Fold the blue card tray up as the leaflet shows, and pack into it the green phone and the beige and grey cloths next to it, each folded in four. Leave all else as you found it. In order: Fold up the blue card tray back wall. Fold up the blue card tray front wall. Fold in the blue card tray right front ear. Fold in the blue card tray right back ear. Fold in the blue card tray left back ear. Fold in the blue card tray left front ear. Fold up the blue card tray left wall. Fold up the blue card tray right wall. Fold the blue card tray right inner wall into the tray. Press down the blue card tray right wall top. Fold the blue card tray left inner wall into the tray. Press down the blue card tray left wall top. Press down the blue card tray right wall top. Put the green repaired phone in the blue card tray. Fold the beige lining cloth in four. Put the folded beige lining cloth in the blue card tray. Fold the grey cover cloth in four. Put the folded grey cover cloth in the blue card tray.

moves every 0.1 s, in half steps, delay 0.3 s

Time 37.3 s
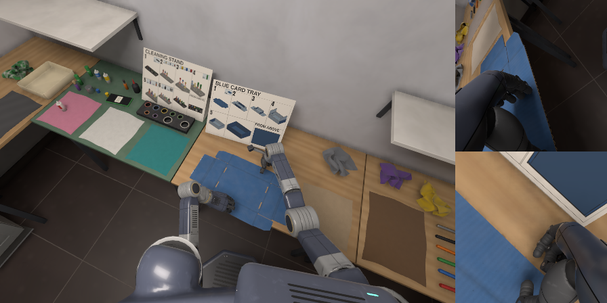C560 R556748368489593464527537589021t517522606i517572607m506544574r490540566l478539560e570680286 L502746318509597524406500535091t515506624i521400625m504401625r488400622l473403606e476711245

R501500498 L501504498
hold
R501498498
Li501501500
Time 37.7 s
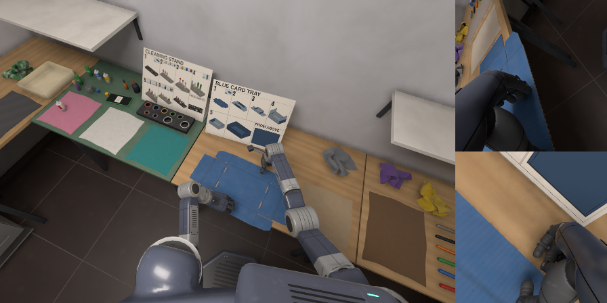C560 R556748368489593464527537589021t517522606i517572607m506544574r490540566l478539560e570680286 L502747318510597524406500535091t515506624i521400625m504401625r488400622l473403606e476711245

hold
L501504498
hold
L501506498i501502501
hold
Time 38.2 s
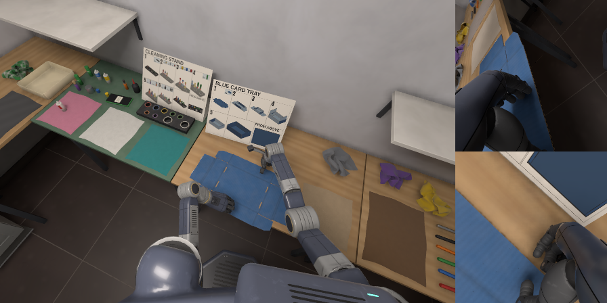C560 R556748368489593464527537589021t517522606i517572607m506544574r490540566l478539560e570680286 L502747318510597524406501535091t515506624i521400625m504401625r488400622l473403606e476711245

L501506498
hold
hold
R498500493
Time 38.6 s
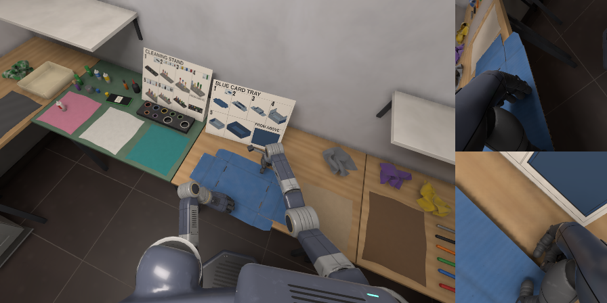C560 R556748368489593464527537589021t517522606i517572607m506544574r490540566l478539560e570680286 L502747318510597524406501535091t515506624i521400625m504401625r488400622l473403606e476711245

R494502486
R494502484
R494500486
R493500488
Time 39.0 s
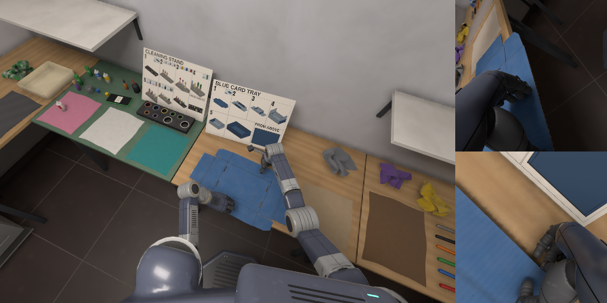C560 R556748368489593464527537589021t517522606i517572607m506544574r490540566l478539560e570681286 L502748318510597524406501535091t515506624i521400625m504401625r488400622l473403606e476711245

R494500486
R494500486
R494500486 L501504498
L501492502i502502500
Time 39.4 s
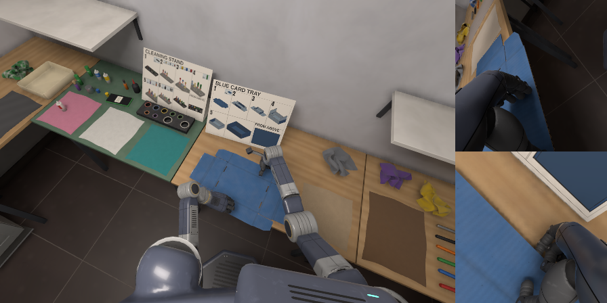C560 R554749364489593464527537589021t517522606i517572607m506544574r490540566l478539560e569685282 L502748318510597524406501535091t515506624i521400625m504401625r488400622l473403606e476711245

L504478507
Ri500498499 L507472519497500503500i500501500
L510474534492500506500i499499500
Ri500498499 L523482557486502506500i499498500
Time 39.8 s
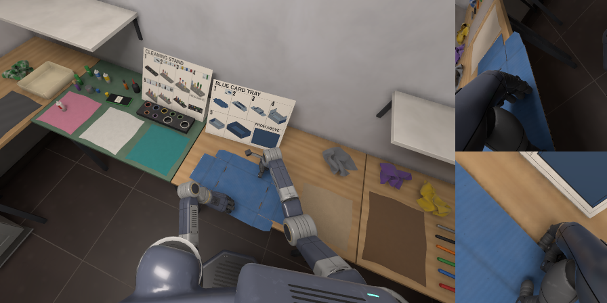C560 R553749363489593464527537589022t517522606i516573608m506544574r490540566l478539560e569687281 L502747318510597524406501535091t515506624i522401626m504401625r488400622l473403606e476711245

L534488573481504507500i499499500
Ri500498499 L538492581481502507500
L539496579483500507500
Ri500498500 L534500569488500507500
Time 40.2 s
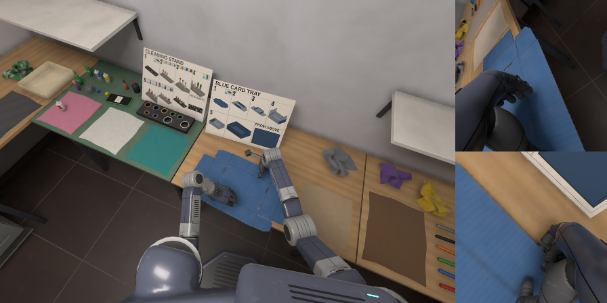C560 R553749362489593464527537589022t517522606i516573608m506543574r490540566l478539560e569687280 L504742326507598518407500536091t515506624i522401626m504401625r488400622l473403606e474711258

L526504558491498503500
L520504544493498502500
Ri500499499 L515504527498498501500
Rm499501500 L507510511500498500500
